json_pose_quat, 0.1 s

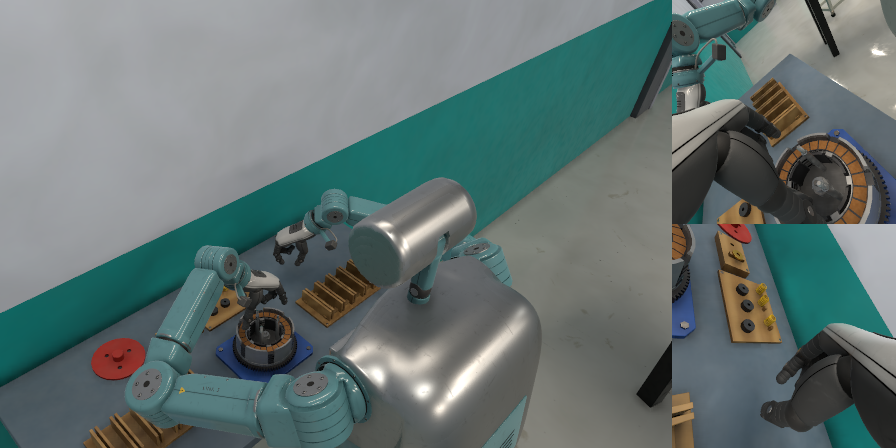R 562 -166 94, 6 -7 -100, 76 65 0, 14, tips 15 26 125, 16 67 125, 6 43 74. L 433 31 139, -8 0 -100, 1 100 0, 70, tips 16 11 123, 15 -105 124, 6 -44 74. Base. Camera -261 653 1142, 50 -61 -62, -72 -69 9
{"right": {"position": [0.562, -0.166, 0.094], "rotation": [0.039, 0.418, 0.907, -0.019], "gripper": 0.014, "thumb": [0.015, 0.026, 0.125], "index": [0.016, 0.067, 0.125], "middle": [0.006, 0.043, 0.074]}, "left": {"position": [0.433, 0.031, 0.139], "rotation": [0.042, -0.007, -0.999, -0.002], "gripper": 0.070, "thumb": [0.016, 0.011, 0.123], "index": [0.015, -0.105, 0.124], "middle": [0.006, -0.044, 0.074]}, "base": [0.000, 0.000, 0.000]}

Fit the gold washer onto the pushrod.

{"right": {"index": [0.015, 0.068, 0.126]}, "left": {"position": [0.434, 0.032, 0.140], "rotation": [0.040, -0.005, -0.999, -0.001], "thumb": [0.015, 0.008, 0.124], "index": [0.015, -0.101, 0.125]}}
